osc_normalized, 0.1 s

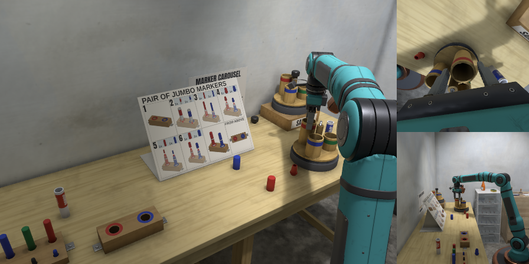R 610 -510 940, 0 0 -100, 64 -77 0, 66. Camera -35 424 1483, 73 -48 -49, -55 -83 0

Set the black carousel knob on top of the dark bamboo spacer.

[0.020, -0.005, 0.066, 0.009, -0.011, -0.014, -0.20]
